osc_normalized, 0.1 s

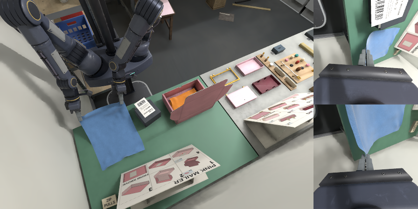R 358 -321 931, 46 -22 -86, 88 2 47, 2. L 360 -75 931, 46 -28 -84, 88 2 48, 2. Base. Camera 855 -50 1754, -42 17 -89, 42 90 -3

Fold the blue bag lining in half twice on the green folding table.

[0.010, -0.001, 0.067, 0.003, 0.028, -0.001, 0.96, 0.011, -0.004, 0.072, 0.002, 0.022, 0.006, 0.99, 0.000, 0.000, 0.000]
